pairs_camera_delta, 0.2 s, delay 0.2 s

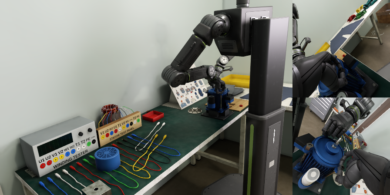R 469 -65 1645, 1 97 24, -77 17 -62, 2, tips 14 29 90, 19 49 92, 6 36 55, -8 33 50, -18 33 45. L 475 -25 1516, 15 92 35, -81 32 -50, 2, tips 14 -28 90, 15 -49 92, 5 -37 55, -8 -34 49, -18 -33 44. Base. Camera 627, -8 -95 -29

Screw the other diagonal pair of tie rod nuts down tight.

R: position x=+2 y=+0 z=-1 rotation rx=+3.1 ry=+41.1 rz=+13.6 grip=-2 thumb thumb_x=+1 thumb_y=+10 thumb_z=-5 index index_x=-2 index_y=-12 index_z=-7 middle middle_x=+0 middle_y=+0 middle_z=-1 ring ring_x=+0 ring_y=+1 ring_z=-2 little little_x=+0 little_y=+1 little_z=-2 | L: position x=+2 y=-1 z=-1 rotation rx=+2.9 ry=+42.0 rz=+12.8 grip=-2 thumb thumb_x=+2 thumb_y=-11 thumb_z=-5 index index_x=+2 index_y=+11 index_z=-6 middle middle_x=+0 middle_y=+0 middle_z=-1 ring ring_x=+0 ring_y=-1 ring_z=-1 little little_x=+0 little_y=-1 little_z=-1 | base forward=+0 left=+0 turn_left=+0.0
